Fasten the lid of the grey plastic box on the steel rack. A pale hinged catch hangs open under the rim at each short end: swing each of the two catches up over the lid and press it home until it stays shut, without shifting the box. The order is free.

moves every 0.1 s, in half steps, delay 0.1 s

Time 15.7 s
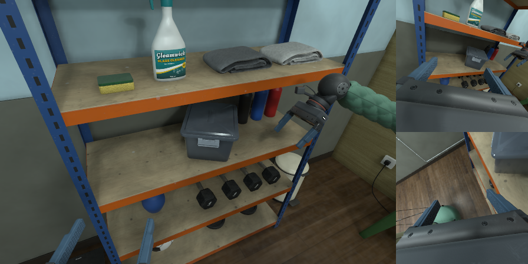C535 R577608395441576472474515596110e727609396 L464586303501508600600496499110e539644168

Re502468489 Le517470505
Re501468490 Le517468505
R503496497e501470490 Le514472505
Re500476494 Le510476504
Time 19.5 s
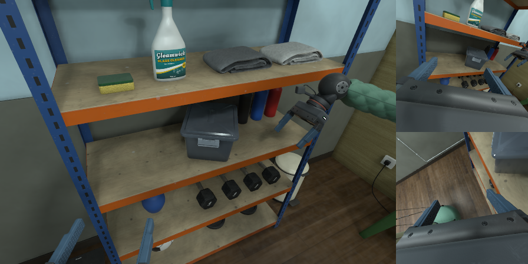C535 R577608394441576472474515596110e731594388 L464586303501508600600496499110e513580132

R500506506492506503460 L512506514501496501460
R499516513485512508460 L524518533501492501460
R498522520478516509460 L537526551501490501460
R497526524473518511460 L545530561501488501460
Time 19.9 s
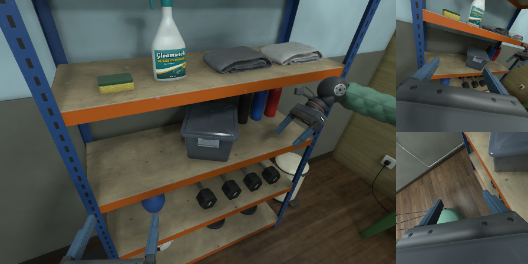C535 R576611397435570469481524595072e731599382 L469590310496507600600497504080e511581136

R494528530472520512460 L546534565501488501460
R494526533472522512460 L545534563501486501460
R491524536472522512460 L545534563500486500460
R490522537471522514476 L545534563500486500500e454482567
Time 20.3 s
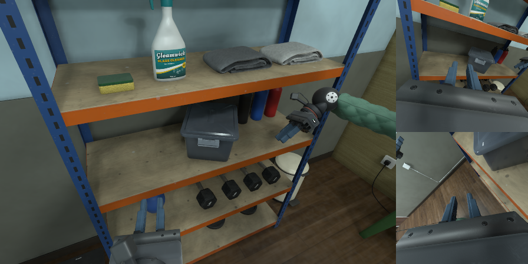C535 R575617405424556467492543590003e729608371 L478598325486506599599497514001e503578146

R490520540471520514500 L545534563501488501500e466500572
R490518543472520512500 L546534562501488501500e476512576
R487518546472522512500 L543532562500486503500e483522580
R486518547469522512500 L543536565500486503500e492532582
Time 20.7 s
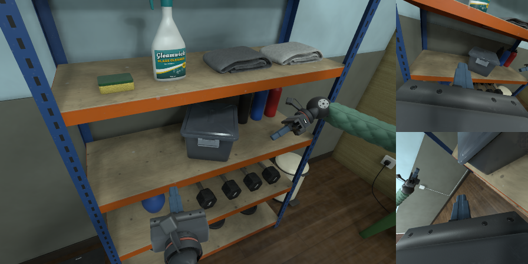C535 R572623415415541468501562579000e724617363 L488606339476505597597498524000e498580162

R486516550471522514500 L543534565501486501500
R486516553472522512500 L542532564500486500500
R485516554472522512500 L545534563500486500500
R482514557472520512500 L542532566501486501500
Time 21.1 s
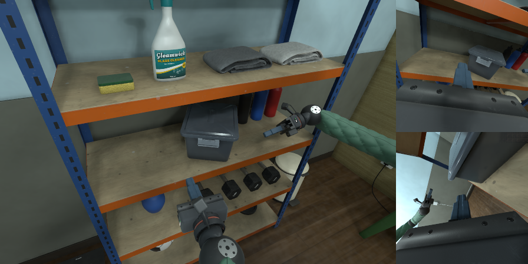C535 R569626425407528474505576565000e717623358 L496613352468504594595499533000e498586175

R481514562472520512500 L542534566501486501500
R480514566472522512500 L541532565501488501500
R478512570471522511500 L541534565501488501500
R479512573471522511500 L539532567501486501500e534546589
